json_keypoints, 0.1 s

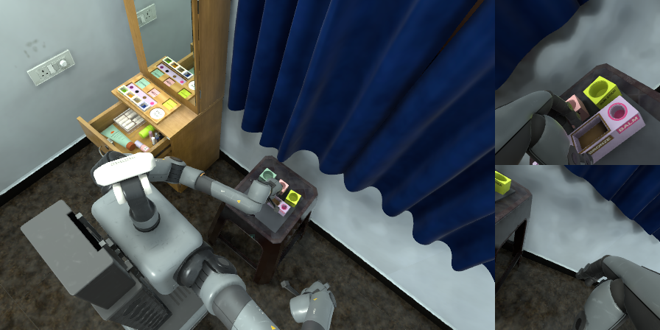R 338 -469 132, 0 0 -100, 97 -25 0, 96, tips 17 -13 122, 29 106 123, 6 107 125, -18 107 121. L 545 -106 109, 0 0 -100, -100 -6 0, 34, tips 17 -21 123, 26 -71 125, 6 -71 125, -13 -40 64. Base. Camera -47 -330 1365, 43 28 -86, 68 -72 11
{"right": {"points": [338.8, -469.3, 251.5, 282.2, -454.3, 131.8, 394.6, -483.2, 131.3], "thumb": [16.8, -12.7, 121.9], "index": [29.1, 106.0, 123.5], "middle": [5.6, 107.0, 124.6], "ring": [-18.0, 106.8, 121.1]}, "left": {"points": [544.7, -105.8, 228.9, 517.9, -107.5, 108.9, 571.6, -104.3, 109.0], "thumb": [17.0, -20.6, 123.3], "index": [25.7, -70.9, 124.9], "middle": [5.6, -70.9, 124.6], "ring": [-13.1, -39.9, 64.1]}, "base": [0.0, 0.0, 0.000]}

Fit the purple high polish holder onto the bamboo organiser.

{"left": {"points": [544.4, -104.9, 229.8, 525.0, -106.2, 109.8, 564.1, -103.9, 109.8], "thumb": [17.9, -30.9, 121.6], "index": [25.7, -64.8, 123.8], "middle": [5.6, -64.8, 122.7], "ring": [-13.1, -39.9, 61.1]}, "base": [0.2, 0.0, 0.000]}
